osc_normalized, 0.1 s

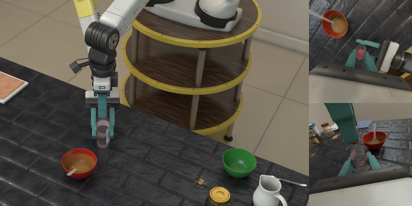R 789 52 57, 76 48 -42, 53 -85 -1, 44. L 782 46 148, -1 0 -100, -86 -51 0, 26. Camera 1821 698 1164, -71 -33 -62, -46 88 6

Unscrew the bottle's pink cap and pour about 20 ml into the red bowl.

[0.000, 0.000, 0.000, 0.000, 0.000, 0.000, 0.38, 0.001, 0.001, 0.029, 0.001, 0.002, 0.074, 0.99]
